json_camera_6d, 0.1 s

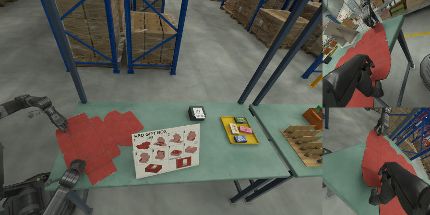R -493 384 947, -11 64 76, -31 -75 59, 29, tips 16 16 107, 16 78 107, 6 43 74, -9 40 66, -21 39 59. L -709 163 1136, -4 73 69, -82 -42 40, 29, tips 16 -16 107, 16 -78 108, 6 -43 75, -10 -40 66, -21 -39 60. Base. Camera 1014, 9 -70 -71
{"right": {"position": [-0.493, 0.384, 0.947], "rotation": [-0.944, 0.170, -0.284, -0.312, -0.745, 0.589], "gripper": 0.029, "thumb": [0.016, 0.016, 0.107], "index": [0.016, 0.078, 0.107], "middle": [0.006, 0.043, 0.074], "ring": [-0.009, 0.040, 0.066], "little": [-0.021, 0.039, 0.059]}, "left": {"position": [-0.709, 0.163, 1.136], "rotation": [-0.574, 0.548, -0.608, -0.818, -0.416, 0.397], "gripper": 0.029, "thumb": [0.016, -0.016, 0.107], "index": [0.016, -0.078, 0.108], "middle": [0.006, -0.043, 0.075], "ring": [-0.010, -0.040, 0.066], "little": [-0.021, -0.039, 0.060]}, "base": [0.000, 0.000, 0.000]}

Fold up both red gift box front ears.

{"right": {"position": [-0.498, 0.380, 0.955], "rotation": [-0.943, 0.170, -0.284, -0.312, -0.746, 0.589], "gripper": 0.029, "thumb": [0.017, 0.016, 0.107], "index": [0.016, 0.079, 0.107], "middle": [0.006, 0.043, 0.074], "ring": [-0.010, 0.040, 0.067], "little": [-0.021, 0.039, 0.059]}, "left": {"position": [-0.703, 0.170, 1.133], "rotation": [-0.574, 0.548, -0.608, -0.818, -0.416, 0.397], "gripper": 0.030, "thumb": [0.016, -0.016, 0.107], "index": [0.016, -0.078, 0.108], "middle": [0.006, -0.043, 0.075], "ring": [-0.010, -0.040, 0.066], "little": [-0.021, -0.039, 0.060]}, "base": [0.000, 0.000, 0.000]}
